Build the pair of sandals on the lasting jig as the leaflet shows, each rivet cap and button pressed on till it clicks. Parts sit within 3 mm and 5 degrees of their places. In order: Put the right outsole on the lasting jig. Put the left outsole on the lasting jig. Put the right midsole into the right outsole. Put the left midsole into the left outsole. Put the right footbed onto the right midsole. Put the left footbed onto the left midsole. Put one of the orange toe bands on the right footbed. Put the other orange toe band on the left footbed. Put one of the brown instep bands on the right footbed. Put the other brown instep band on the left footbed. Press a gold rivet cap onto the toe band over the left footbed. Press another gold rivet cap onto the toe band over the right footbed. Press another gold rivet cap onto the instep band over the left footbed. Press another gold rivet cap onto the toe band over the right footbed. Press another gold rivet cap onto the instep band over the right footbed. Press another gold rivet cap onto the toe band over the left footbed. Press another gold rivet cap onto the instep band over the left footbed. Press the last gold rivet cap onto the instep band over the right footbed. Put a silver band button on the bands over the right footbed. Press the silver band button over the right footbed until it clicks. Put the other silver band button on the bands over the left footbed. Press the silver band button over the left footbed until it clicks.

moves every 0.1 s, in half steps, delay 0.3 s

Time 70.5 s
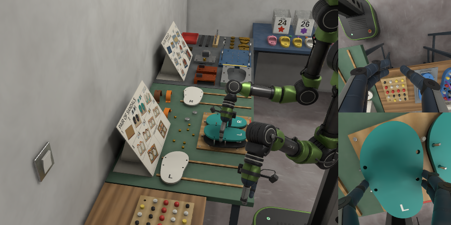C534 R571764602498600500538501593109t500436645i512563647m488563647e665709609 L568722455500600500456500410022t500520646i512481646m488481646e645709499

R500512500
R502514502
R502498502
hold
hold
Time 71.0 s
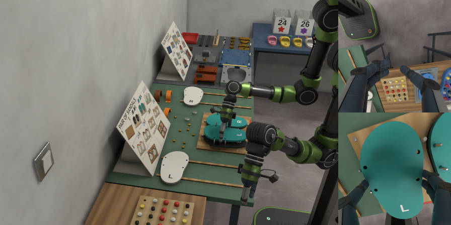C534 R571765602498600501537500593109t500437645i512563647m488563646e664709609 L568722455500600500456500410022t500520646i512481646m488481646e645709499

hold
hold
hold
R500502500
R500504500500502502500
